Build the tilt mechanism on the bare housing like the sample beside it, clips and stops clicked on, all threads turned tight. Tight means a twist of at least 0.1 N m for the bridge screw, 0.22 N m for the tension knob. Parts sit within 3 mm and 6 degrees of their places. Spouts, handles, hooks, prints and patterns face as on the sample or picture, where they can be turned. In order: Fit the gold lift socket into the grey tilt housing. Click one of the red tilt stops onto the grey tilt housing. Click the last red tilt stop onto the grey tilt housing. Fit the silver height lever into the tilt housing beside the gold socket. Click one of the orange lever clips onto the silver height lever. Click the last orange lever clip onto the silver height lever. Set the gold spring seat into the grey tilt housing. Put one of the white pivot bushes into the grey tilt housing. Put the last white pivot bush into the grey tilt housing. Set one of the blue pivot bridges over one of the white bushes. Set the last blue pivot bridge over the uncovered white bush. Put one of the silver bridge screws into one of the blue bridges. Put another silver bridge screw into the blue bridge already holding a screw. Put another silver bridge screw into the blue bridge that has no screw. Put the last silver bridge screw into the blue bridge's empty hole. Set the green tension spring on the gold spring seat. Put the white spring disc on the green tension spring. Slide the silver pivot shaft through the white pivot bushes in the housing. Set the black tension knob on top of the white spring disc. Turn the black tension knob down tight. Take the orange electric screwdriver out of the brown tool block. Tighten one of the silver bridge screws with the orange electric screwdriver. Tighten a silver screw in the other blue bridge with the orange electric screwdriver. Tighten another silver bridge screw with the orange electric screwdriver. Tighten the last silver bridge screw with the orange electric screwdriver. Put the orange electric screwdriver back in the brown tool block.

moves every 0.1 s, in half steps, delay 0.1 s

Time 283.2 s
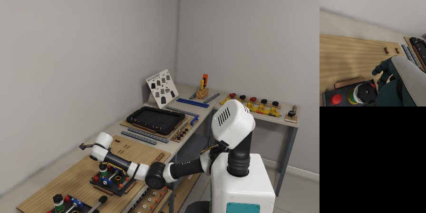C525 R422713526500600500469500595057t515502626i517595627m505553606r490539588l480535572e500690472

Rm500526502r500549510l492556511
Rm500511499r501522499l498531495
Rr500510498l500512494
hold
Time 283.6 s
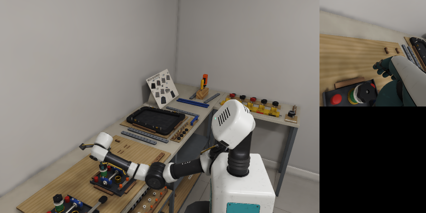C525 R422713526500600499469500595096t515488623i521606624m504602625r488602622l471599605e500690472

R502494498t500508501i500494501m500494500r500496500l500495502
R502484498t500518501i500485501m500487500r500488500l500489505
R502468498t500517501i500486500m500487500l500489504
R502440498t500507500i500489500m500487500r500489500
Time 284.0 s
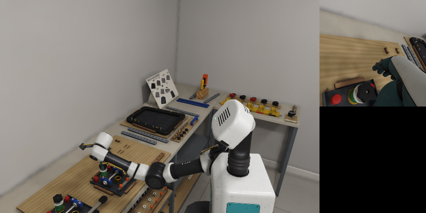C525 R422712526500600499469500595088t515496624i521598626m504599625r488600622l473594608e500690472

R502416498t500504500m500495500r500496500
R502394498i500497500m500495500r500496500
R502384498t500509500i500497500m500501500r500496500
R509386508t500501500i500499500m500498500
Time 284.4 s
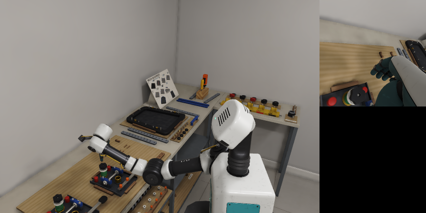C525 R422699526500600500469500595067t515506624i521587625m504588625r488590622l473589609e497684473

R517402519500496500500
R520432524500484500500
R518460522500470500500
R517478519500460500500
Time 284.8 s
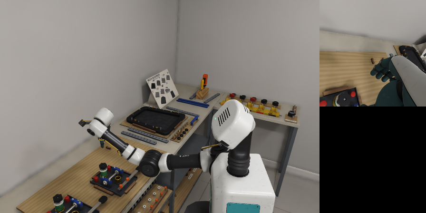C525 R424682529500600500467500594064t515508624i521586625m504587625r488587622l473589609e494674476

R517484519500458500500
R516484521500458500500
R518486522500458500500
R519488526502458500500
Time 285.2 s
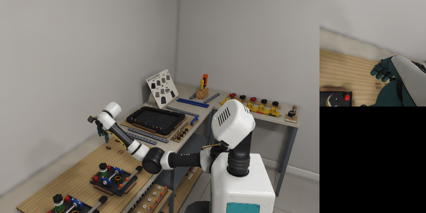C525 R426678533500600499444501583064t515507624i521586625m504586625r488587622l473589609e497676483

R521492527500458500500
R521494528500458500500
R523494529500458502500
R523494529500460502500
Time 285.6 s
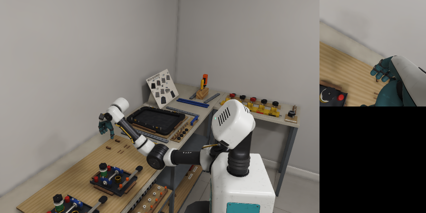C525 R430676539501600499421501561064t515507624i521586625m504586625r488587622l473589609e503677492

R523494529500460500500
R523494529500458500500
R523494529500458500500
R523494529500460502500
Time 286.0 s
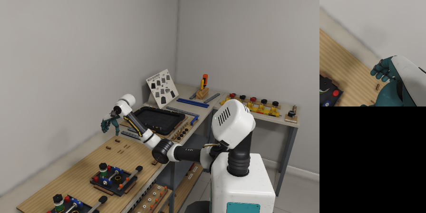C525 R434676545500600500409501540064t515507624i521586625m504586625r488587622l473589609e509675501

R523494529500460502500
R520494524500466502500
R515494517500476500500
R509496508500486500500
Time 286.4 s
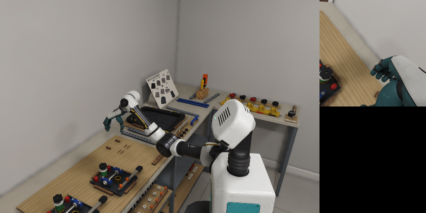C525 R438676551500600500401500511064t515507624i521586625m504586625r488587622l473589609e513671508

hold
hold
hold
hold
B500498499
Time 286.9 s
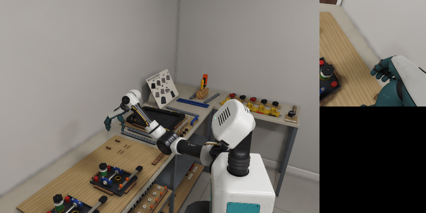C525 R439676553500600499400500505064t515507624i521586625m504586625r488587622l473589609e514669509

B500495499
R502496498 B500493499
B500490498
B499488497
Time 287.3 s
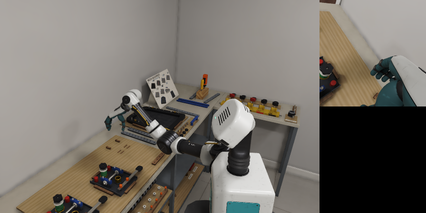C525 R440676554500600499400500505064t515507624i521586625m504586625r488587622l473589609e514669511

B499485497
B499483496
B500480495
B500478495
